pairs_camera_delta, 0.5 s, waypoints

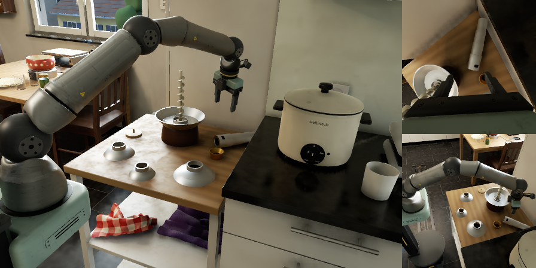R 93 -117 1206, -6 79 61, 66 49 -57, 75. Base. Camera 1411, 4 -91 -42

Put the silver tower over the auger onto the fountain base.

position x=+46 y=+104 z=+75 rotation rx=-1.1 ry=+12.0 rz=+11.0
